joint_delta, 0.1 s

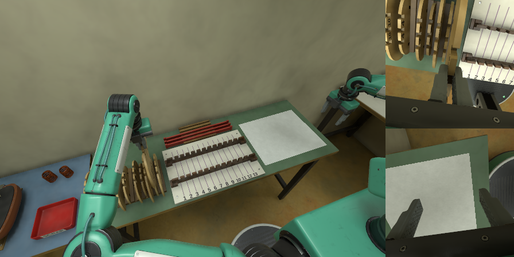R joints 132 71 -124 113 -76 91 -52, 493 -411 981, 0 0 -100, -100 1 0, 82. L joints 119 66 -99 89 102 -108 24, 562 480 1083, 0 0 -100, -1 -100 0, 8. Torso joints 529. Base. Camera 106 392 1646, 63 -17 -76, -31 -95 -5

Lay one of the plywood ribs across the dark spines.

L486475509554524522581499 B500500500
